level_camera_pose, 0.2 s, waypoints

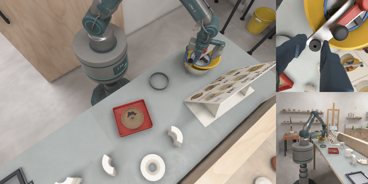R 319 779 586, 0 100 0, 93 0 -38, 36. Base. Camera 928, 0 90 45, 100 0 0
R580695397500600500593500462036 B500500500

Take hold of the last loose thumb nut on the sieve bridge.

R580695399500600500599500513036
